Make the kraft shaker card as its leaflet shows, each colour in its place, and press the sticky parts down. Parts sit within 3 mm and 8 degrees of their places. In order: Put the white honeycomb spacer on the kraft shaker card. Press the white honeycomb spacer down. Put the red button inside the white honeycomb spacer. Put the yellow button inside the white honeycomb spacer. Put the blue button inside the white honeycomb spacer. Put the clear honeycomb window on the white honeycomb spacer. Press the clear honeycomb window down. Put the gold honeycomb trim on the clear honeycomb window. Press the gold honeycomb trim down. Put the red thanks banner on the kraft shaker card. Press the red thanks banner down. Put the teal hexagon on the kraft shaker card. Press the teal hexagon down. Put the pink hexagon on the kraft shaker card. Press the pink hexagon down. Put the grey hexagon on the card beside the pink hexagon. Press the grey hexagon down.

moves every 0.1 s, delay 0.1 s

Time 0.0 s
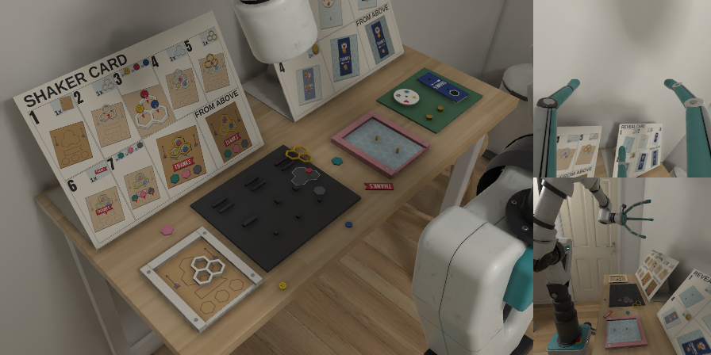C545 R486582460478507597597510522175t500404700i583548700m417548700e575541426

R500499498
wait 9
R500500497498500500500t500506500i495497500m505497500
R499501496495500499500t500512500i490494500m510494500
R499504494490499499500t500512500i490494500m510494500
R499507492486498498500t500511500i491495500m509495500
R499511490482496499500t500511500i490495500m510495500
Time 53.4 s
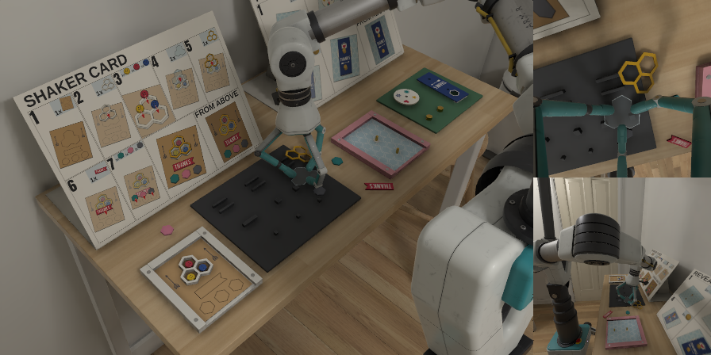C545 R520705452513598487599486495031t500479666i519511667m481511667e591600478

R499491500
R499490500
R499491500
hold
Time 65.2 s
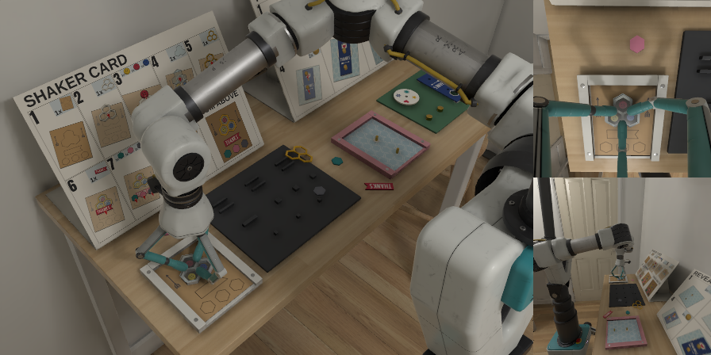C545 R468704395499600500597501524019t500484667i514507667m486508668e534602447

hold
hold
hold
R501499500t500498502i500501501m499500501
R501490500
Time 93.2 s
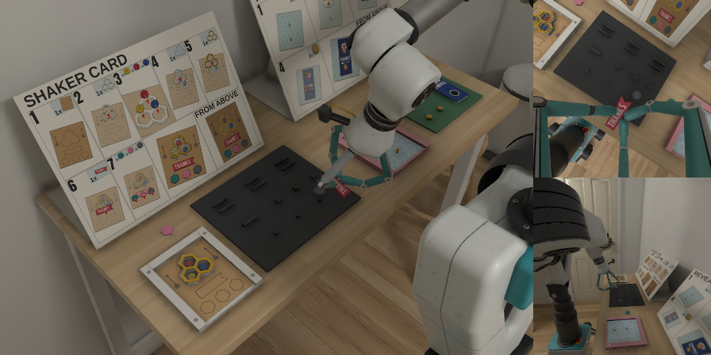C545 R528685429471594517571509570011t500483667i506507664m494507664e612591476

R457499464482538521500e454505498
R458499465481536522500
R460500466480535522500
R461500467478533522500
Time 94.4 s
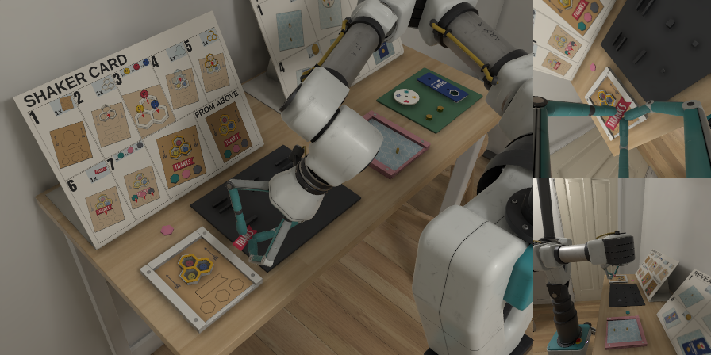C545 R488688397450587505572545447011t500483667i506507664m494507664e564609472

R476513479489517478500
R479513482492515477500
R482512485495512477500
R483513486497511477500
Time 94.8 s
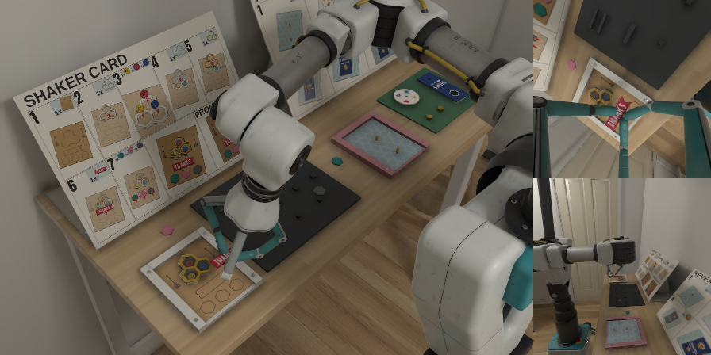C545 R482693390474597501568519429011t500483667i506507664m494507664e550615464

R484514487498510479500
R486514488499509484500
R488512489499507490500
R493508493500505495500
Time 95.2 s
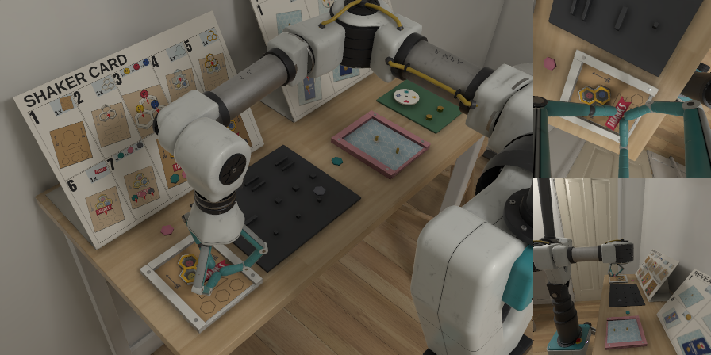C545 R479698386497600500562502422011t500483667i506507664m494507664e538619455

hold
hold
hold
hold
R500502499500497500500
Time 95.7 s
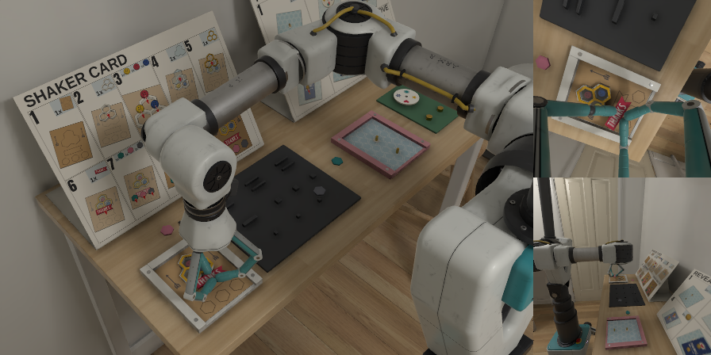C545 R477700385500600500560500420011t500483667i506507664m494507664e535620452

R500505501500495500500
R500509501500491500500
R500512501500490500500
R500513500500492500500
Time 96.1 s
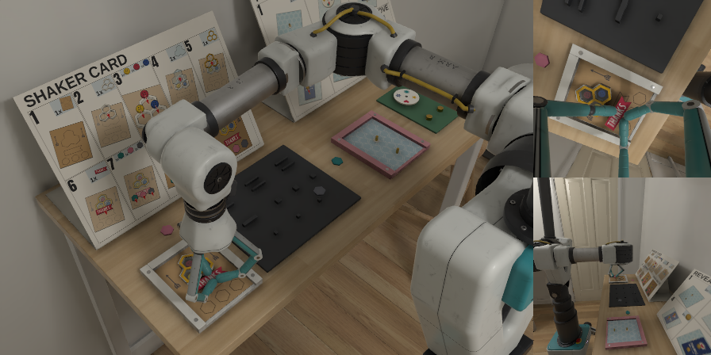C545 R478701386500600500564500423011t500483667i506507664m494507664e536621452

R500512500
R500509499
R500506499
hold
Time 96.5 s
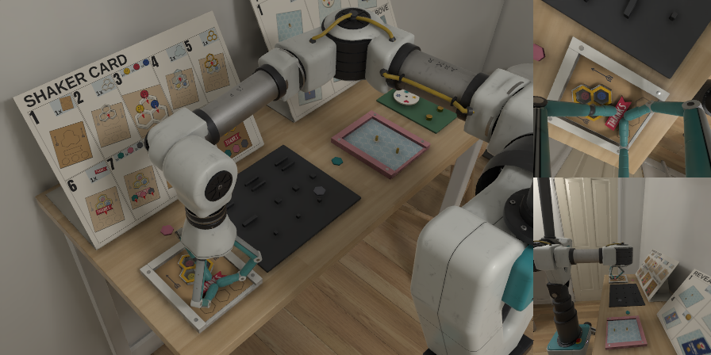C545 R478705386500600500569500427011t500483667i506507664m494507664e536623453

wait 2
R500501499
R500500499i500496500
R500499499t500505498i502498501m498498501
Rt500502499i506500502m494500502
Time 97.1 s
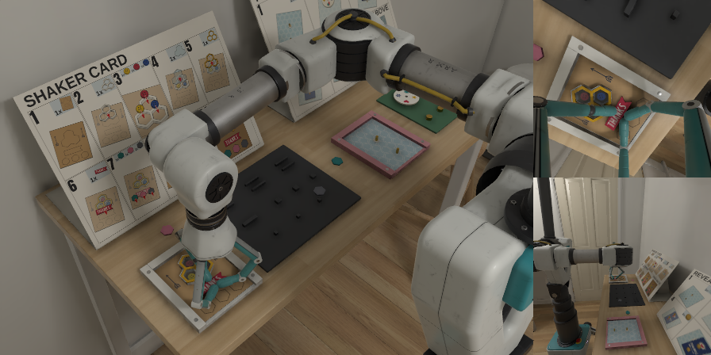C545 R477706386500600500569500427011t500483667i506507664m494507664e536624453

Rt500499500i509502503m492501503
Rt500499501i508502503m492501503
Ri505501502m494501502
Rt500499501i501500501m498501501
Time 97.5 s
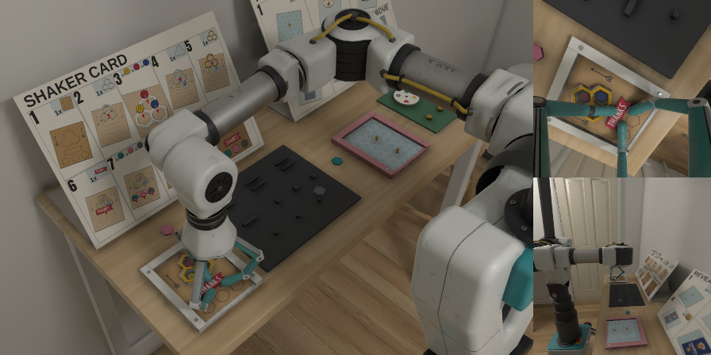C545 R478706386500600500569500427021t500483667i515509667m485508667e536624453

R500498499
R500497499m501500500
R500496499
R500496498
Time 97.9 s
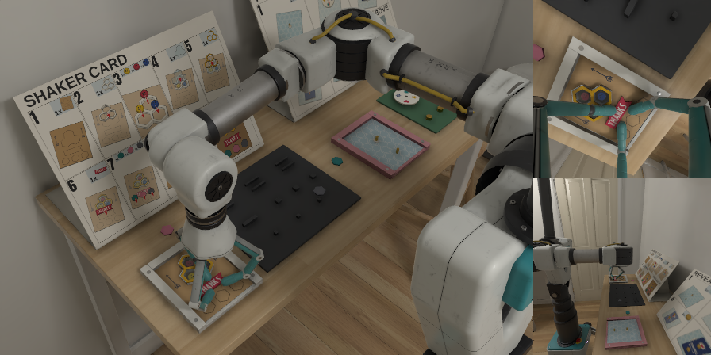C545 R478705386500600500569500427023t500482668i515509668m484509668e536623453

hold
R500498498
Rt500503500i497499500m503499500
Rt500505500i495498500m505498500
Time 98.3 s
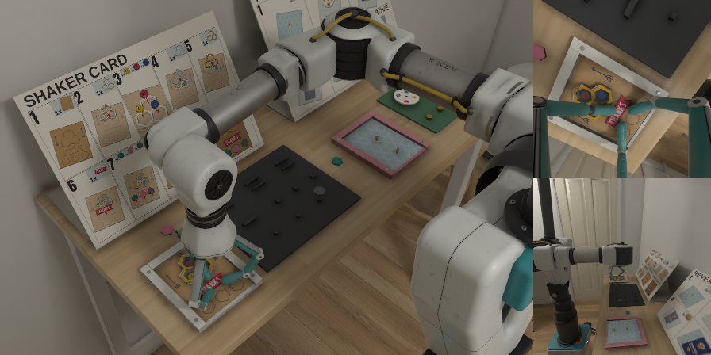C545 R478704386500600500569500427022t500482668i515509668m485509668e536623453

R500499499t500505500i495497500m505497500
Rt500505500i496497500m505497500
Rt500502499i498498499m502498499
Rt500505497i495497497m505497497
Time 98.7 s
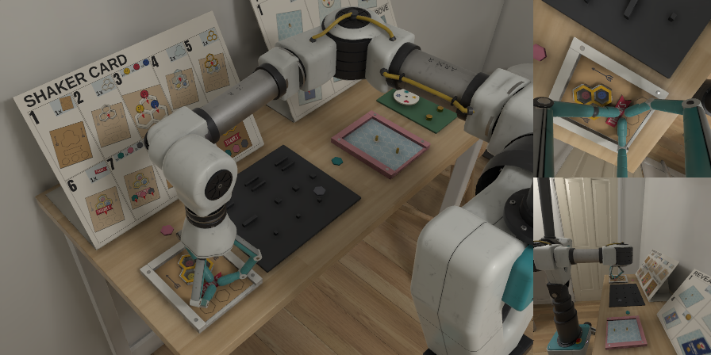C545 R478704386500600500569500427008t500489668i509505668m491505668e536623453

Rt500501499i499500499m501499499
R497499501t500503499i497499499m503498499
R495500502t500499502i501501502m499501502
R495502502
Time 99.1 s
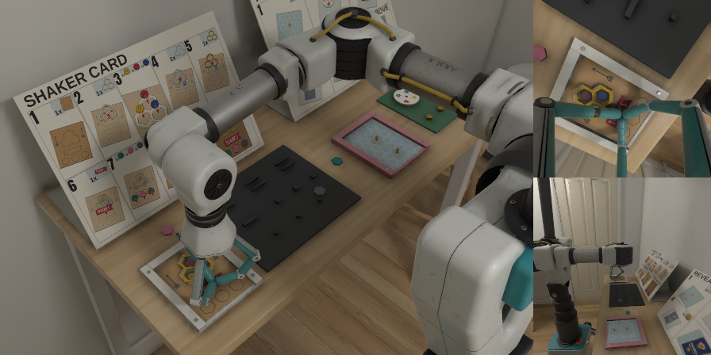C545 R477704386500600500569500427002t500492666i506504666m494503666e536623453

R497505500
R498507499
R499508499
hold
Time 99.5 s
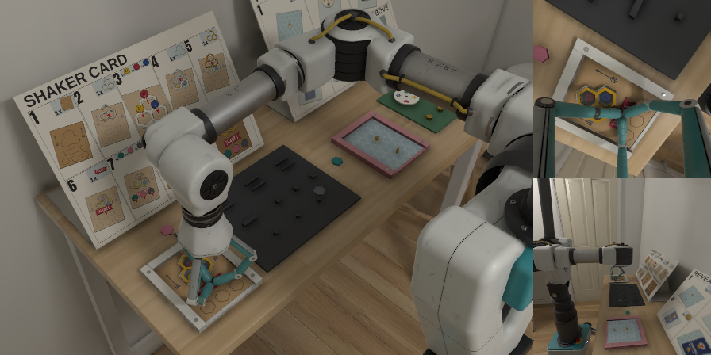C545 R476705387500600500569500427004t500492666i508505667m493504667e536624452

Rm499500500
R500506499
Rt500498503m499500501
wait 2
R500499499t500497504
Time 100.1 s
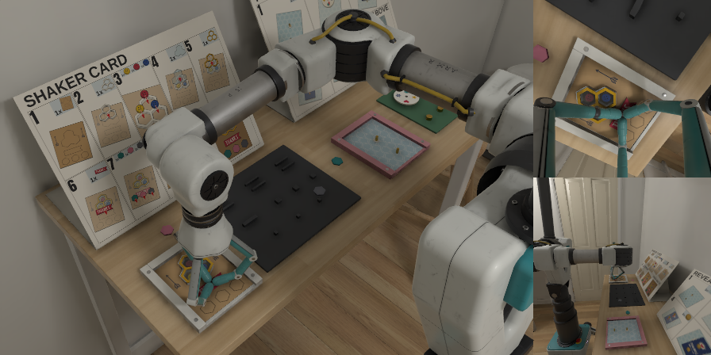C545 R476706387500600500569500427004t500492666i507505667m493505667e536624452

R501491499500500500500i501499502m498500502
R502481500500502506500t500497504
R503471502500503512500t500495502i502501500m498501500
R505469503500504518500t500492499i507505499m494504499
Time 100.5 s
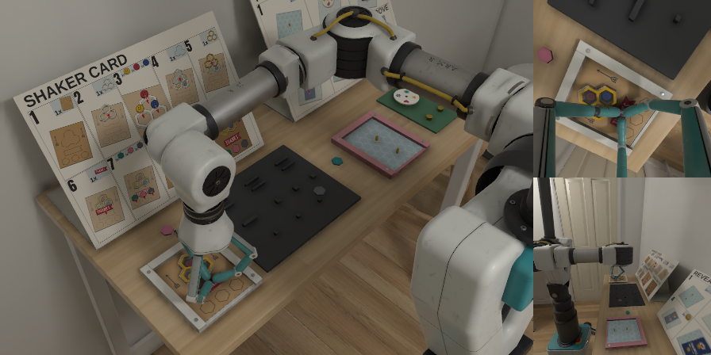C545 R476703387497600500568502427007t500489670i508504668m491505668e536623453

R506473504500504522500t500489498i510507499m490506499e529479524
R508476507500504523500
R510477510500505524500t500497499
R514478515500506524500
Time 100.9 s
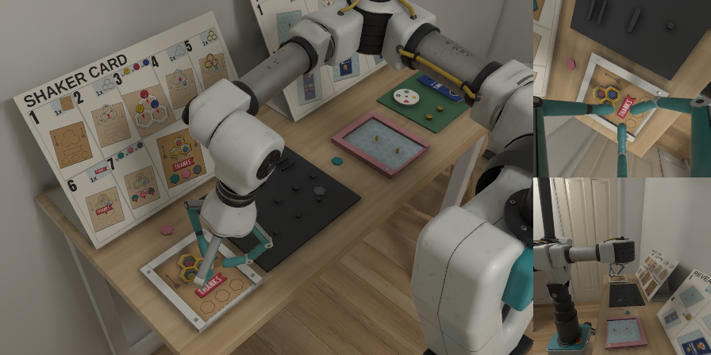C545 R476693390473596501562519424030t500478668i518511667m482510667e545616460

R517480520500507523500
R521483525501509523500
R523487529501510523500
R524492533501511523500
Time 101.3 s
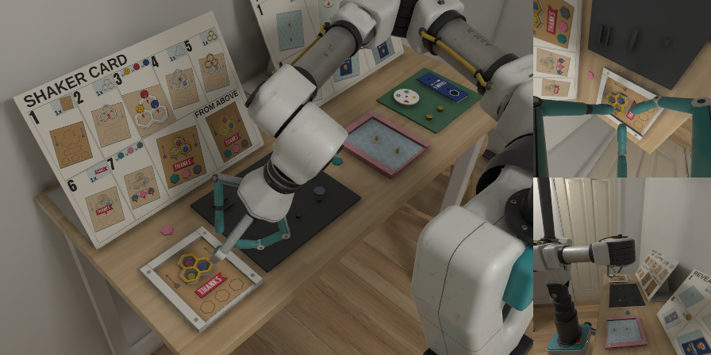C545 R480687397448585505548534419031t500478668i519511667m481511667e559613469

R526495538501513522500e555513524
R528497544501515519500e558514521
R531498549500518515500e560513518
R534499552498519507500e562507514
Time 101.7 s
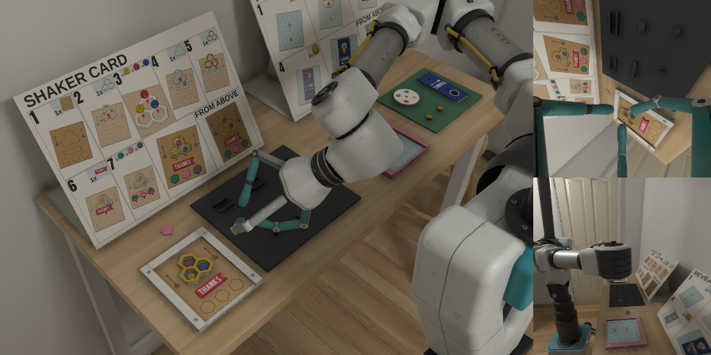C545 R488684411431570515526544414031t500478668i519511667m481511667e576616477

R536499553497520499500e561501512
R538498554495520494500e562495506
R539498553495520492500e562494504
R540499552494520491500e561495500
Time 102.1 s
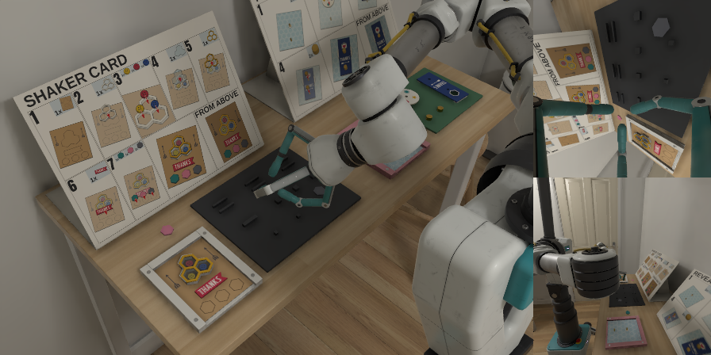C545 R500684430435571527506540409031t500478668i519511667m481511667e596617481

R540500551494519491500e561496497
R538501547493518488500
R537503541491516485500
R533505534488513483500
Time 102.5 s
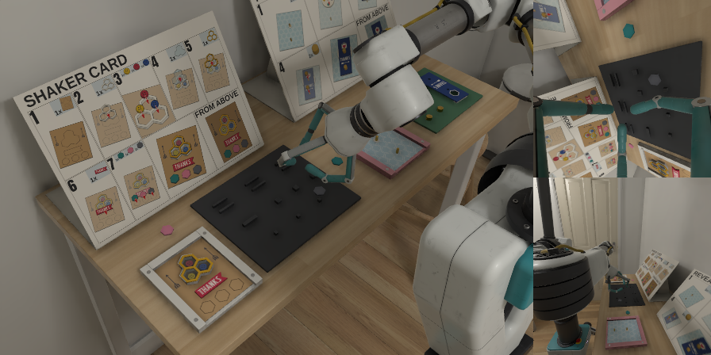C545 R515685447450580534490533406031t500478668i519511667m481511667e615615481

R529506529487511482500
R525508525486509481500
R521509522485508481500e508500498
R516510519484506482500
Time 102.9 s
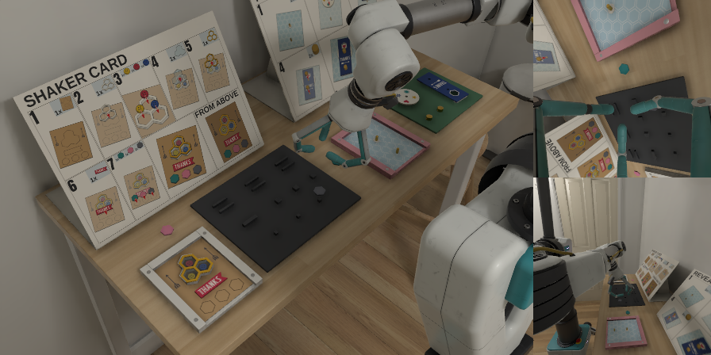C545 R526689457471592526484522404031t500478668i519511667m481511667e624616479

R513509516484505483500
R511511514484504484500
R511512514486504485500
R510512513489503489500
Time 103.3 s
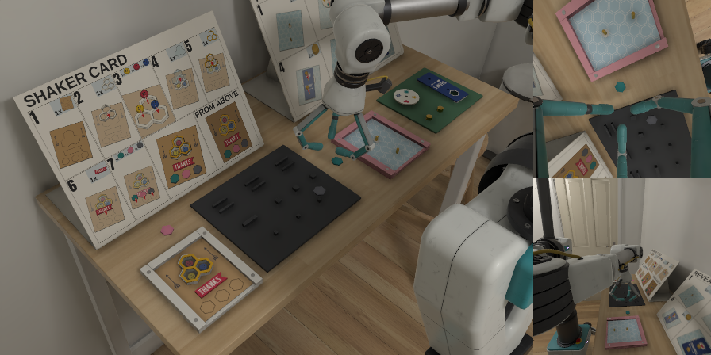C545 R532693462491599509481507402031t500478668i519511667m481511667e623616480

R509511510493503493500
R506507506496502496500
hold
hold
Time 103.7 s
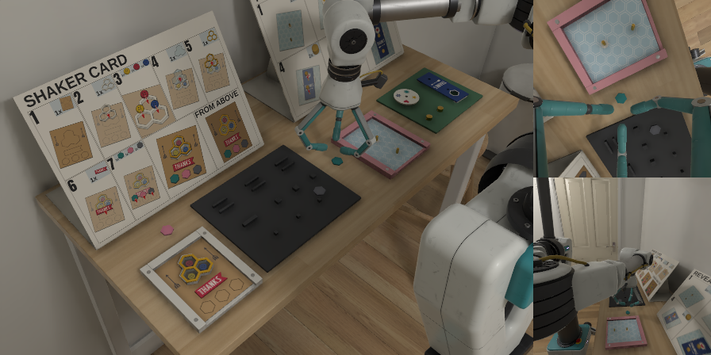C545 R535696465500600500478500402031t500478668i519511667m481511667e622619480

hold
hold
R503505500500498500500
R506512502500497500500
R508520503500495500500
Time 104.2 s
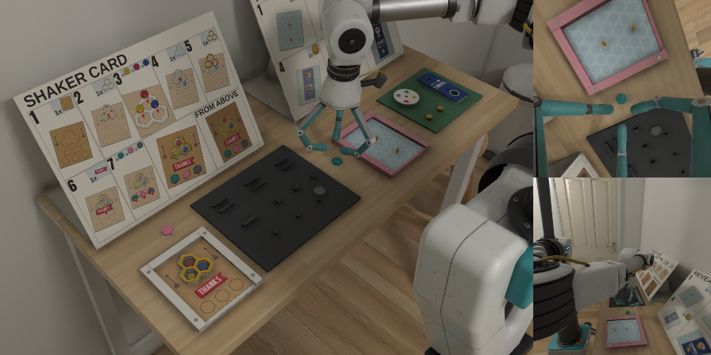C545 R535697465500600500479500402031t500478668i519511667m481511667e622619480

R508524502501494500500
R505523501501495500500
R502519499
R501513500
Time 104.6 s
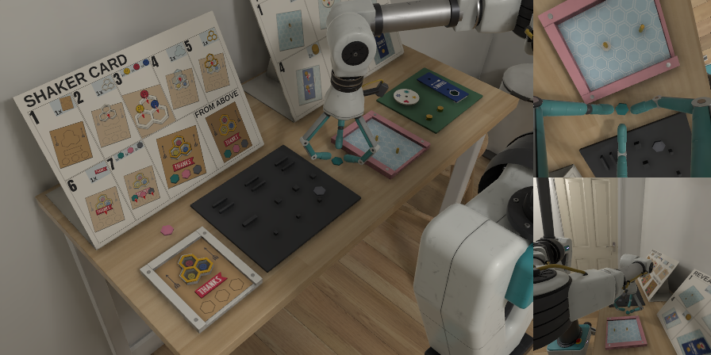C545 R538704466500600500484500401031t500478668i519511667m481511667e625622480

R500508499
hold
hold
Rt500503500i498498500m502499500
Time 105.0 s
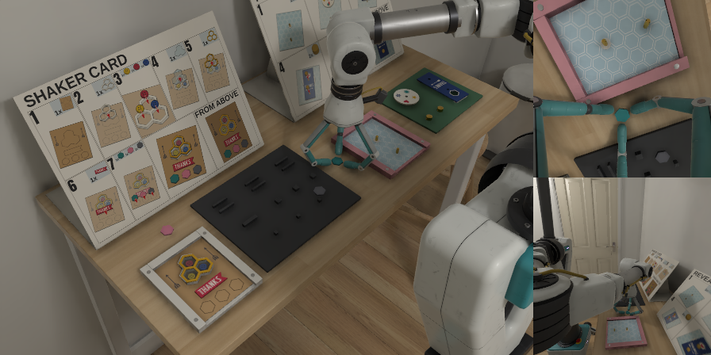C545 R538708466500600500485500401031t500479667i519511667m481511667e625624480

Rt500505500i496497500m504498500
Rm504498500
Rt500504500i496498500m504498500
Rt500504500i496498500m504498500
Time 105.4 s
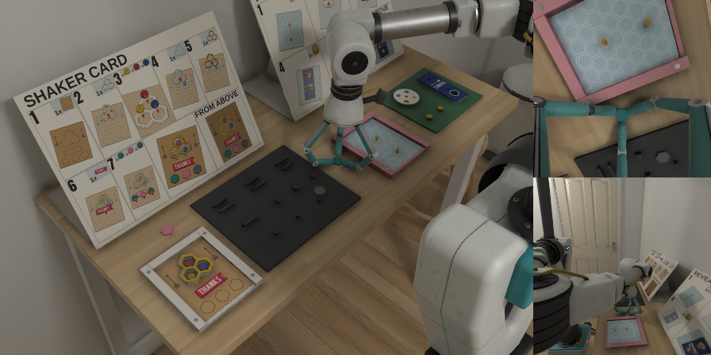C545 R538708466500600500485500401022t500483667i515509667m484509667e625624480

Rt500504501i496498500m504498500
Rt500500501i499500500m501500500
Rt500501499i496498498m504498498
Rt500503498i495497497m505497497
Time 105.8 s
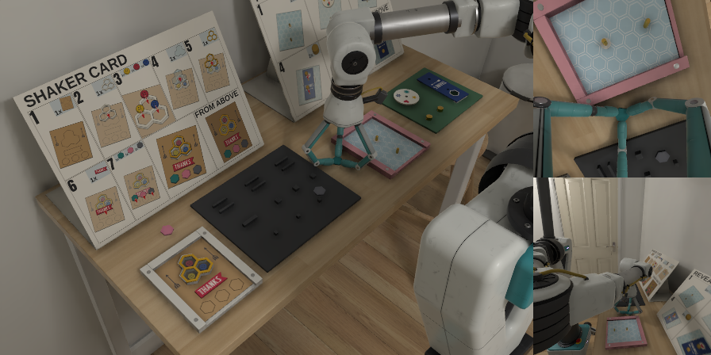C545 R538708466500600500485500401017t500486667i513507668m487508668e625624480

Rt500503498
R500499499
R500497499i495497497m505497497
R500495499t500503498i494497496m506497496
R500492499t500504498i493496496m507496496
R500489499t500505498i492496496m508496496
R500491499
